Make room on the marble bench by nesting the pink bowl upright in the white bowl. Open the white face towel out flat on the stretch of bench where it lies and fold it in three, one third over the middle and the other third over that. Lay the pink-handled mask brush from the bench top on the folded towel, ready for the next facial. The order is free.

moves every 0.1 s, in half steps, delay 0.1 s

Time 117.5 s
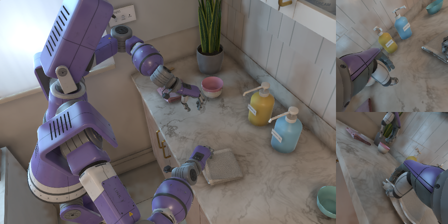C545 R516746415520591535544459580028t515525625i521568625m504569625r487569622e468689313 L511721467509600501401509488029t515475624i521431625m504431625r488431622e436662523

R500498500t500505500i500496500m500495500r500494500
hold
Rt500505500i500496500m500495500r500494500
Rt500505500i500496500m500495500r500494500
Rt500505500i500496500m500495500r500494500
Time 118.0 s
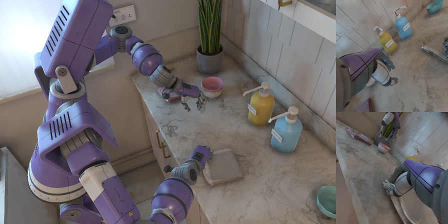C545 R516745415520591535544459580018t515530625i521564625m504563626r487563622e468689313 L511721467509600501401509488029t515475624i521431625m504431625r488431622e436662523

Rt500505500i500496501m500494500r500494499
Rt500505500i500496501m500494500r500494499
Rt500506500i500494500m500494500r500494500
Rt500507499i500492499m500493499r501495500
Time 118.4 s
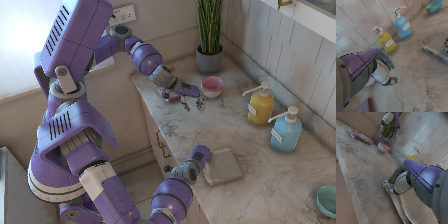C545 R516745415520591535544459580009t515535625i521560626m504558626r487555621e468689313 L511721467509600501401509488029t515475624i521431625m504431625r488431622e436662523

Rt500508499i500492499m500492498r501495500
Rt500504499i500492499m500491498r500495500
Ri500492498m501496498
Rt500507498m501496498
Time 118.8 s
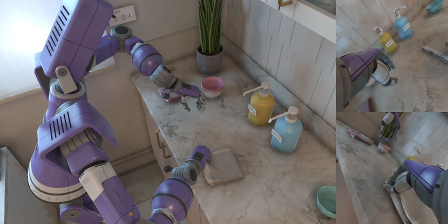C545 R516745415520591536544459580005t515534626i521554626m503554627r487549622e468689313 L511721467509600501401509488029t515475624i521431625m504431625r488431622e436662523

Rt501514496i499495498m501495497
Rt502520494i499493497m500493496
Rt502523493i499490496m500491496
Ri499490496
hold
R497498499
hold
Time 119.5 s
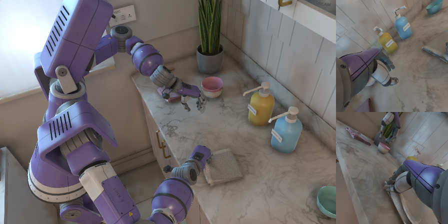C545 R516745415520591536544459580003t515536626i522553626m503555627r487548622e468689313 L511721467509600501401509488029t515475624i521431625m504431625r488431622e436662523

hold
hold
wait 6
R503494501
R505486502
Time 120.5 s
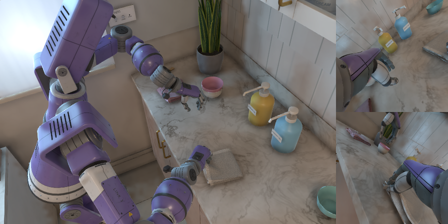C545 R515745415520591536544459580003t515536626i522553626m503555627r487548622e468688313 L511721467509600501401509488029t515475624i521431625m504431625r488431622e436662523

R507476502
R510466503
R510466505
R510472503
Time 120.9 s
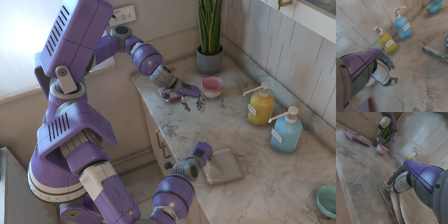C545 R517738416520591535544459580003t515536626i522553626m503555627r487548622e470685313 L511721467509600501401509488029t515475624i521431625m504431625r488431622e436662523

R507482502
hold
hold
hold
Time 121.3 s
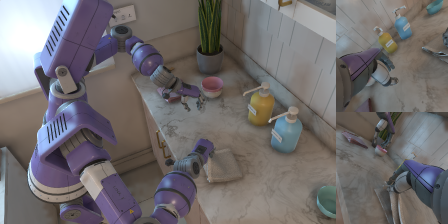C545 R518736416520591535544459580003t515536626i522553626m503555627r487548622e471684313 L511721467509600501401509488029t515475624i521431625m504431625r488431622e436662523

R497508499
R493516498
R490524497
R490528497
R492526496
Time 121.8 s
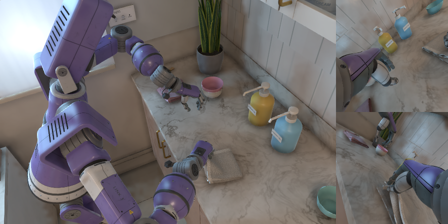C545 R517740415520591536544459580003t515536626i522553626m503555627r487548622e469686313 L511721467509600501401509488029t515475624i521431625m504431625r488431622e436662523

R495520498
R497510499
hold
hold
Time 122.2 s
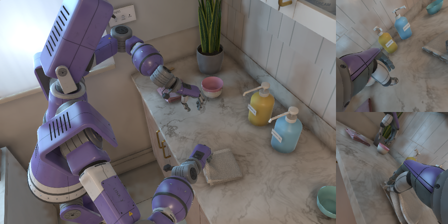C545 R516743415520591535544459580003t515536626i522553626m503555627r487548622e468687313 L511721467509600501401509488029t515475624i521431625m504431625r488431622e436662523

Rm502492496
Rt501513495i499496498m501497497r500505500
Rt501499498i499508500m501508498r500511500
Rt500489498i499517500m500512498r499520500
Rt500487499i499516499m501514499r501514500
Rt500488500r501510499
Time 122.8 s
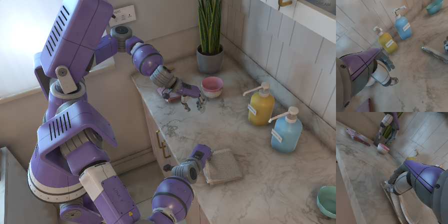C545 R516743415520591535544459580019t515531624i521564626m504564625r487563622e468687313 L511721467509600501401509488029t515475624i521431625m504431625r488431622e436662523

Rt500495500i500503499m500504500r501505500
Rt500499500
R497500499i500499500m500499500
R495498498
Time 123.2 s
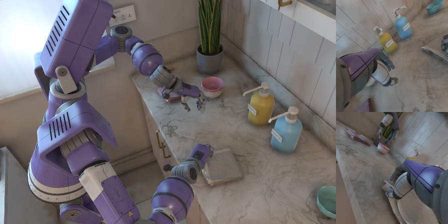C545 R516743415520591536544459580032t515523624i521570625m504571625r488570622e468687313 L511721467509600501401509488029t515475624i521431625m504431625r488431622e436662523

R490496495
R488494485500504500500
R491494476498506501500
R500496466497510503500
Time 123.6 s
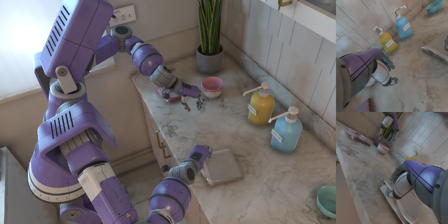C545 R514742412521591535546460579031t515523624i521570625m504570625r488570622e466686310 L511721467509600501401509488029t515475624i521431625m504431625r488431622e436662523

R512500462497512503500e481490483
R513502465497512503500e481496488
R510504475496508501500
R506500487
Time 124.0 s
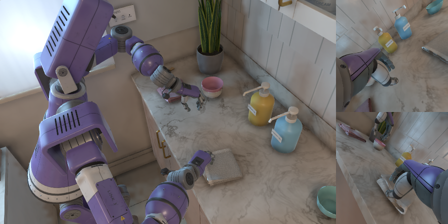C545 R516742405522593531552462576031t515523624i521570625m504570625r488570622e462684308 L511721467509600501401509488029t515475624i521431625m504431625r488431622e436661523

R502502495500502500500
hold
hold
R507502502
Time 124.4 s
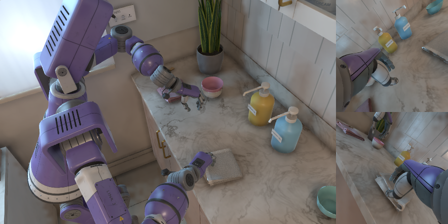C545 R516742405522593531553462576031t515523624i521570625m504570625r488570622e462684307 L511721467509600501401509488029t515475624i521431625m504431625r488431622e436662523

R513506502
R518506504
R520502503
R523498504
